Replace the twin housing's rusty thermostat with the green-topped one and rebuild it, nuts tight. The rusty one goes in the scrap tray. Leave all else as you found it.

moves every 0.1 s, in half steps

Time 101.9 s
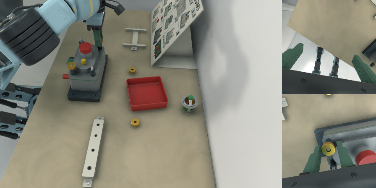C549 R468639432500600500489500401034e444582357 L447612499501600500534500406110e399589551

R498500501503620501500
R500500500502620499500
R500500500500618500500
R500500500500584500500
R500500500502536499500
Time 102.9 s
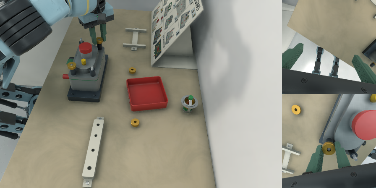C549 R468638432500600500418500442027e441576359 L447612499501600500534500406110e399589552

R499500498498388501500e528540490
R499500498498380501500
R499500498498380501500
R499502498498380501500
R499502498497380499500e520530497
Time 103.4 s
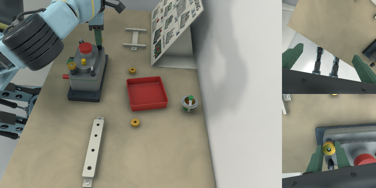C549 R468638432500600501523501403026e446585356 L447612499501600500534500406110e399589551

R499502498497380499500
R499502498498384501500
R499502498496390499500
R499502498496392499500
R499502498497386499500
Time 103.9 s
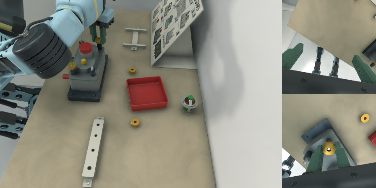C549 R468638432500600501596500472026e450590356 L447612499501600500534500406110e399589552

R499502498497382499500
R499502498497380499500e513524502
R499502498497380499500
R499502498497380499500
R499502498497380499500e511522502
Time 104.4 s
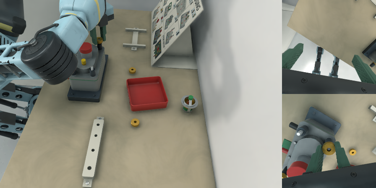C549 R468638432500600500568500573026e453595356 L447612499501600500534500406110e399589551

R499502498497380499500
R499502498497380499500e511522502
R499502498497380499500
R499502496498378501500e510520503
R499502496498378501500
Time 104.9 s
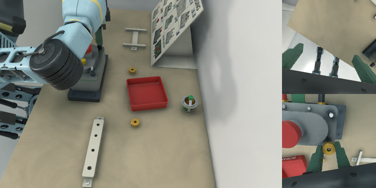C549 R468638432500600501464499593026e455601357 L447612499501600500534500406110e399589551

R499502496496380499500e510522505
R501502496496380499500
R501502496496402499500
R501502496497450499500
R501502496497486499500
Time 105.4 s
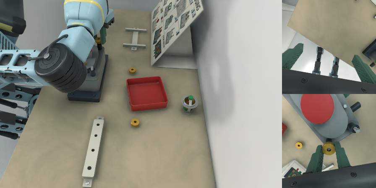C549 R468638432500600501409499541026e457605358 L446612499501600500534500406110e399589551

hold
hold
R501502496498550501510e489476493
R501502496500600500508
R499500498499620498500e488474496
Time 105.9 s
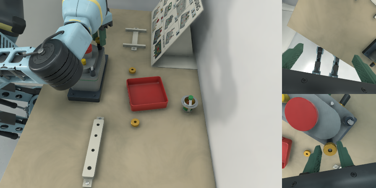C549 R468638431500600500436500577034e455601356 L446612499501600500534500406110e399589551

R498500501500620500500
R501500502500620500500
R500498500502620499500e491482499
R500498500502620499500
R500500500502622499500
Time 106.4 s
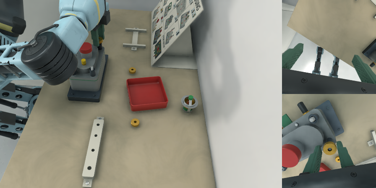C549 R468638432500600500541500591034e453596356 L447612499501600500534500406110e399589551

R501500502502620499500e489478500
R498500501503618501500
R500500500503614501500
R500500500500608500500e492486501
R500500500500610500500e494490502
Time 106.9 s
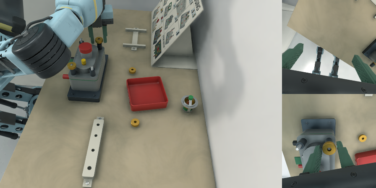C549 R468638432500600500600500509034e450590356 L446612499501600500534500406110e399589552

R500500500501614502500
R500500500503618501500e487480500
R500500500502620499500
R500500500502620499500
R500498500502620499500e484476504
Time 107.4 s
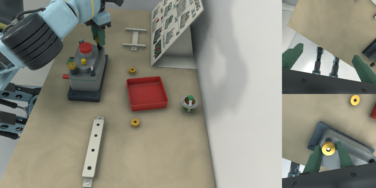C549 R468638432500600500562500421034e446584357 L447612499501600500534500406110e399589551

R498500501501620502500
R500500500501620502500
R501498502502620499500
R498498501502620499500e479472508
R498500501502620499500
